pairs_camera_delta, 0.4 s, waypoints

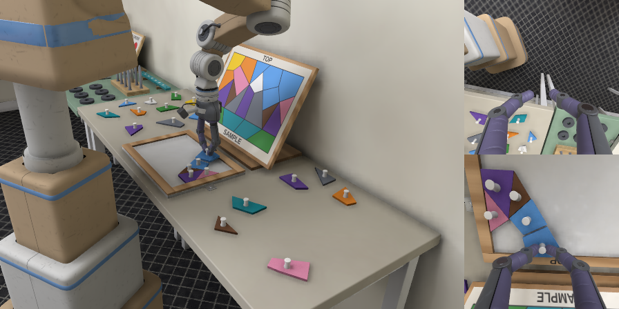R -67 -14 1110, -1 89 45, -55 -38 74, 6, tips 0 -11 146, 0 12 146. L -656 -258 1268, -2 89 45, -74 -32 59, 25, tips 0 21 146, 0 -21 146. Base. Camera 528, 2 -89 -45

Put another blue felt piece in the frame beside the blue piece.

R: position x=-1 y=+4 z=+2 rotation rx=-0.1 ry=+0.3 rz=+0.2 grip=-6 thumb thumb_x=+0 thumb_y=+3 thumb_z=-1 index index_x=+0 index_y=-5 index_z=-2 | L: rotation rx=+0.0 ry=+0.0 rz=+0.1 index index_x=+0 index_y=+0 index_z=+0 | base forward=+0 left=+0 turn_left=+0.0
